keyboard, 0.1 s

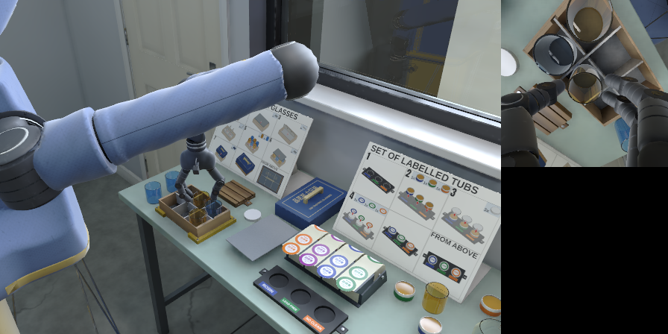R -172 855 1211, 0 100 0, -100 0 3, 60, tips 0 -42 176, 15 41 178, -15 40 178. Base. Camera 931, -1 53 85, 100 1 0

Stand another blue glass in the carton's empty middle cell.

> a1 r11 z4 thumb 0 -1 0
